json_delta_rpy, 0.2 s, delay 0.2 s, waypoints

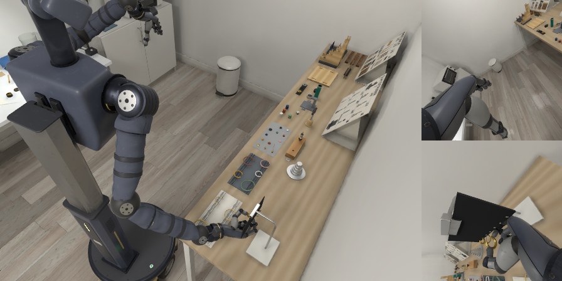R 118 -643 935, 97 -24 9, -18 -89 -43, 15, tips 17 26 107, 17 67 108, 6 45 65, -10 42 57, -22 41 52. L 546 42 1322, 0 0 -100, -100 0 0, 96, tips 15 12 123, 21 -106 124, 4 -106 125, -13 -107 122, -28 -104 102. Base. Camera -421 -689 1945, 61 27 -74, 43 -90 3

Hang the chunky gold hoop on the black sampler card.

{"right": {"position": {"x": -1.1, "y": -1.7, "z": -0.1}, "grip": 0.00, "thumb": {"thumb_x": -0.1, "thumb_y": 3.0, "thumb_z": -1.5}, "index": {"index_x": 0.4, "index_y": -4.3, "index_z": -1.6}, "middle": {"middle_x": 0.0, "middle_y": 0.1, "middle_z": 0.0}, "ring": {"ring_x": -0.1, "ring_y": 0.1, "ring_z": -0.3}, "little": {"little_x": 0.3, "little_y": 0.0, "little_z": 0.0}}, "left": {"position": {"x": -0.2, "y": -0.2, "z": 0.0}}, "base": {"forward": 0.2, "left": 0.0, "turn_left": 0.0}}
